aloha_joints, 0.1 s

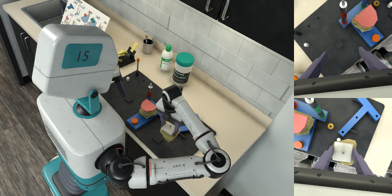R joints 98 38 -81 118 -88 97 66, 412 -126 133, 17 1 -99, 23 -97 3, 60. L joints 96 67 -77 133 -87 88 39, 386 218 138, 27 -15 -95, -47 -88 0, 104. Torso joints 375. Base. Camera -187 -547 1073, 49 49 -73, 76 -64 9
[1.669, 1.173, -1.340, 2.326, -1.518, 1.530, 0.674, 0.81, 1.706, 0.666, -1.417, 2.056, -1.532, 1.691, 1.157, 0.47, 0.375, 0.000, 0.000, 0.000]

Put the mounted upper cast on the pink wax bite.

[1.669, 1.174, -1.340, 2.327, -1.518, 1.529, 0.674, 0.81, 1.708, 0.616, -1.398, 2.006, -1.508, 1.690, 1.005, 0.39, 0.375, 0.000, 0.000, 0.000]
